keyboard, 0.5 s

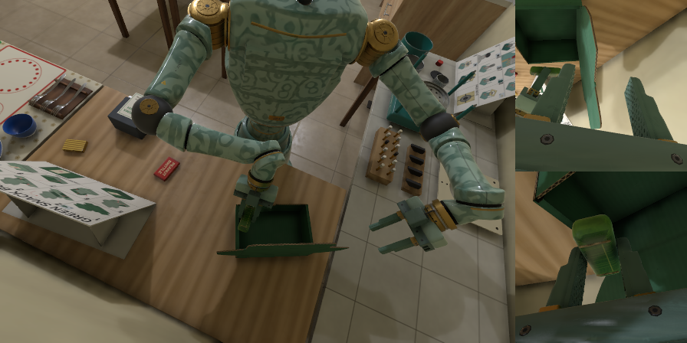R 53 700 204, -16 87 -47, 95 0 -31, 31. L 370 568 119, -66 71 -23, 2 -29 -96, 50. Base. Camera 1587, 10 89 45, 99 -12 0

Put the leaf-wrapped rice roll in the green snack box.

R> d121 f4 s6 q16 x1
